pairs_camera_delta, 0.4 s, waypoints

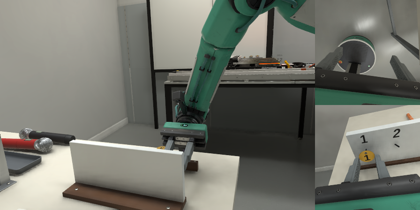R 38 131 535, -33 55 -77, -93 -3 37, 34. L 306 57 232, 6 97 23, -61 -14 78, 110. Base. Camera 322, -6 -97 -23

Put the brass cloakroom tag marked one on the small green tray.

R: position x=-2 y=-9 z=-6 rotation rx=+0.1 ry=+0.3 rz=+0.2 grip=-4 | base forward=+0 left=+0 turn_left=+0.0
